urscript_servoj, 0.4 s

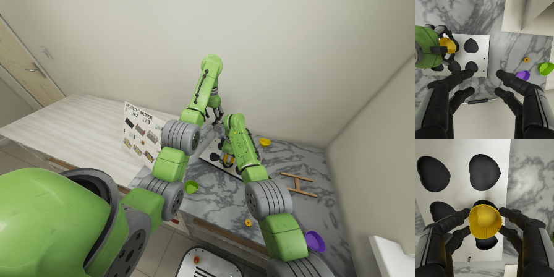R joints -30 31 54 16 136 125 -2, 569 85 66, -1 0 -100, -98 20 1, 47, tips 18 -31 146, 18 32 147, -18 31 147, -18 -32 146. L joints 2 47 59 11 69 -158 -33, 647 220 244, 0 0 -100, 18 98 0, 38, tips 18 27 146, 18 -27 147, -18 -26 146, -18 26 146. Torso joints 700. Base. Head 21 46. Camera 110 30 688, 65 25 -72, 36 -93 0
servoj([-0.5256, 0.5359, 0.9349, 0.2771, 2.3760, 2.1824, -0.0388]) # right
rq_move(160) # right
set_thumb([0.018, -0.031, 0.146]) # right
set_index([0.018, 0.032, 0.147]) # right
set_middle([-0.018, 0.031, 0.147]) # right
set_ring([-0.018, -0.032, 0.146]) # right
servoj([0.0374, 0.8166, 1.0281, 0.1959, 1.2057, -2.7663, -0.5795]) # left
rq_move(178) # left
set_thumb([0.018, 0.027, 0.146]) # left
set_index([0.018, -0.027, 0.147]) # left
set_middle([-0.018, -0.026, 0.146]) # left
set_ring([-0.018, 0.026, 0.146]) # left
set_torso([0.700])
set_base([0.000, 0.000, 0.0000])
set_head([0.3656, 0.7971])

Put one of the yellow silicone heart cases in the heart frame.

servoj([-0.5324, 0.5246, 0.8579, 0.3172, 2.4135, 2.1057, 0.0120]) # right
rq_move(143) # right
set_thumb([0.018, -0.038, 0.146]) # right
set_index([0.018, 0.038, 0.147]) # right
set_middle([-0.018, 0.038, 0.147]) # right
set_ring([-0.018, -0.038, 0.146]) # right
servoj([0.0375, 0.8171, 1.0272, 0.1961, 1.2056, -2.7661, -0.5797]) # left
set_index([0.018, -0.027, 0.146]) # left
set_middle([-0.018, -0.027, 0.146]) # left
set_ring([-0.018, 0.027, 0.146]) # left
set_base([0.000, 0.000, 0.0002])
